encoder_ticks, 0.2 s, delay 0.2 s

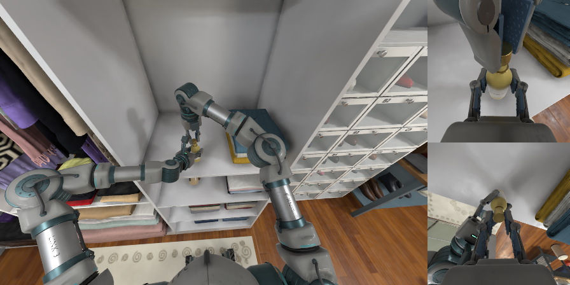R joints 116 0 -91 51 -71 105 -148, 548 20 167, 1 -1 -100, 35 -94 1, 22. L joints 119 34 -115 122 -146 48 -88, 553 16 89, 80 -43 -43, -48 -88 -1, 42. Torso joints 433. Base. Head -8 46. Camera 76 -9 624, 69 -9 -72, -13 -99 0
3368,2053,1017,2625,1245,3244,367,22,3398,2436,744,3434,384,2599,1046,42,433,0,0,2048,1963,2566

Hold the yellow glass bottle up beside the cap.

3366,2051,1017,2623,1246,3244,366,0,3400,2438,746,3436,384,2599,1047,32,433,0,0,2048,1963,2566
